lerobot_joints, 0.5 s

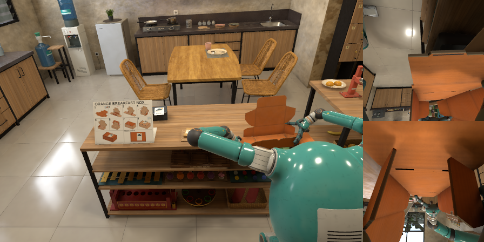R joints 90 60 -66 77 -43 61 7, 575 -86 849, -9 81 -58, -98 -16 -7, 126, tips 0 -98 129, 12 90 136, -12 96 133. L joints 84 88 -78 111 -57 37 24, 482 202 794, 13 -64 -76, 99 10 9, 126, tips 0 97 130, 12 -96 133, -12 -96 132. Torso joints 386. Base. Camera -726 520 1813, 84 6 -54, 3 -100 -6
{"right_j1.pos": 89.5, "right_j2.pos": 60.2, "right_j3.pos": -65.7, "right_j4.pos": 76.7, "right_j5.pos": -43.5, "right_j6.pos": 61.5, "right_j7.pos": 6.7, "right_grip.pos": 100, "right_thumb_x.pos": 0.0, "right_thumb_y.pos": -97.7, "right_thumb_z.pos": 129.2, "right_index_x.pos": 11.5, "right_index_y.pos": 90.5, "right_index_z.pos": 135.6, "right_middle_x.pos": -11.5, "right_middle_y.pos": 95.7, "right_middle_z.pos": 132.9, "left_j1.pos": 84.1, "left_j2.pos": 88.2, "left_j3.pos": -77.6, "left_j4.pos": 110.9, "left_j5.pos": -57.1, "left_j6.pos": 37.0, "left_j7.pos": 23.9, "left_grip.pos": 100, "left_thumb_x.pos": 0.0, "left_thumb_y.pos": 97.2, "left_thumb_z.pos": 130.1, "left_index_x.pos": 11.5, "left_index_y.pos": -96.1, "left_index_z.pos": 132.8, "left_middle_x.pos": -11.5, "left_middle_y.pos": -96.3, "left_middle_z.pos": 132.4, "t1.pos": 385.6, "forward.pos": 0.0, "left.pos": 0.0, "turn_left.pos": 0.0}

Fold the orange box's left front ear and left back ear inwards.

{"right_j1.pos": 85.6, "right_j2.pos": 58.6, "right_j3.pos": -63.3, "right_j4.pos": 74.5, "right_j5.pos": -37.6, "right_j6.pos": 61.3, "right_j7.pos": 1.4, "right_grip.pos": 100, "right_thumb_x.pos": 0.0, "right_thumb_y.pos": -97.9, "right_thumb_z.pos": 130.0, "right_index_x.pos": 11.5, "right_index_y.pos": 94.7, "right_index_z.pos": 133.5, "right_middle_x.pos": -11.5, "right_middle_y.pos": 94.3, "right_middle_z.pos": 133.1, "left_j1.pos": 83.7, "left_j2.pos": 86.8, "left_j3.pos": -77.8, "left_j4.pos": 109.1, "left_j5.pos": -55.5, "left_j6.pos": 38.9, "left_j7.pos": 23.3, "left_grip.pos": 100, "left_thumb_x.pos": 0.0, "left_thumb_y.pos": 88.7, "left_thumb_z.pos": 135.7, "left_index_x.pos": 11.5, "left_index_y.pos": -96.4, "left_index_z.pos": 132.6, "left_middle_x.pos": -11.5, "left_middle_y.pos": -96.4, "left_middle_z.pos": 132.7, "t1.pos": 387.3, "forward.pos": -0.1, "left.pos": 0.0, "turn_left.pos": 0.0}
